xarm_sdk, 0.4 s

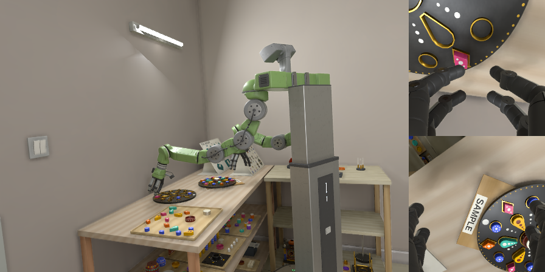R 495 -56 118, 0 0 -100, 0 100 0, 126, tips 18 -74 147, 18 74 147, -18 74 147, -18 -74 147. L 590 571 64, 28 25 -93, -66 75 0, 30, tips 18 23 147, 18 -23 147, -18 -22 147, -18 22 146. Base. Camera -940 1307 497, 80 -60 -7, -60 -80 -7
right.set_servo_cartesian([495.1, -55.6, 118.2, -180.0, -0.1, 180.0])
right.set_gripper_position(850)
right.move_thumb(18.4, -73.8, 146.7)
right.move_index(18.4, 73.6, 146.7)
right.move_middle(-18.4, 73.6, 146.7)
right.move_ring(-18.4, -73.6, 146.7)
left.set_servo_cartesian([590.3, 570.6, 63.8, -180.0, 22.2, -138.8])
left.set_gripper_position(203)
left.move_thumb(18.4, 23.2, 146.8)
left.move_index(18.4, -22.9, 147.1)
left.move_middle(-18.4, -21.9, 146.6)
left.move_ring(-18.4, 21.9, 146.4)
base.move(0.0, 0.0, 0.0)

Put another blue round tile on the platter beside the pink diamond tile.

right.set_servo_cartesian([494.7, -55.2, 118.5, -180.0, 0.0, 180.0])
left.set_servo_cartesian([497.0, 632.8, 72.7, -180.1, 22.1, -131.9])
left.set_gripper_position(204)
left.move_thumb(18.4, 22.9, 146.8)
left.move_index(18.4, -23.1, 147.1)
left.move_middle(-18.4, -22.5, 146.7)
left.move_ring(-18.4, 22.4, 146.4)
base.move(-0.2, -0.1, 0.0)
